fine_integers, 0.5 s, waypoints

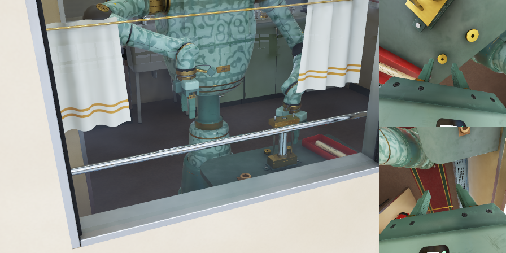R 289 -216 243, 0 1 -100, 100 -6 0, 64. L 311 200 51, -2 0 -100, -90 -44 2, 43. Base. Camera 1544 -742 778, -84 36 -40, 40 91 -4
28858,-21640,24334,-22867,-21433,-97,6384,31056,19997,5121,26597,-16491,-165,4312,0,0,0

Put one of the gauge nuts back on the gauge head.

28873,-21694,24284,-22887,-21445,-31,6384,31312,19742,1793,26658,-16530,-100,4312,4,10,-1
